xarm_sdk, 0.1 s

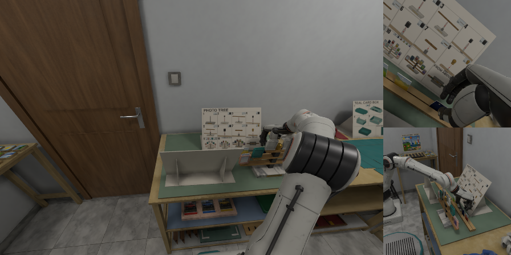R 622 -394 92, -1 0 -100, 100 -2 -1, 18, tips 21 47 176, 34 86 178, 9 85 178, -14 57 94, -31 55 84. Base. Camera 31 146 636, 84 -8 -53, -9 -100 0
arm.set_servo_cartesian([622.1, -393.8, 92.2, -179.3, -0.1, 89.1])
arm.set_gripper_position(110)
arm.move_thumb(21.4, 46.8, 176.3)
arm.move_index(33.7, 86.1, 178.0)
arm.move_middle(9.1, 85.3, 177.9)
arm.move_ring(-14.0, 57.2, 93.7)
arm.move_little(-30.5, 55.0, 84.4)
base.move(0.0, 0.0, 0.0)

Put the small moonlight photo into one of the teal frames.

arm.set_servo_cartesian([622.6, -391.3, 86.0, -179.4, 0.0, 89.0])
arm.set_gripper_position(61)
arm.move_thumb(21.4, 49.9, 176.3)
arm.move_index(33.7, 81.1, 177.9)
arm.move_middle(9.1, 80.2, 177.9)
arm.move_ring(-14.1, 57.3, 93.0)
arm.move_little(-30.2, 55.0, 84.4)
